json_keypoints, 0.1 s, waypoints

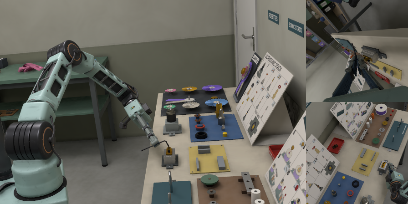R 429 200 75, 14 -90 -42, 46 43 -77, 3. Base. Camera 131 -1048 646, 23 92 -31, 96 -27 -10
{"arm": {"points": [412.8, 307.7, 125.6, 423.8, 195.2, 83.7, 434.4, 205.1, 66.1]}, "base": [0.0, 0.0, 0.000]}

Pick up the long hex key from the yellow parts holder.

{"arm": {"points": [414.8, 307.0, 111.8, 426.4, 195.2, 68.6, 435.7, 203.9, 53.2]}, "base": [-0.2, 0.4, 0.000]}
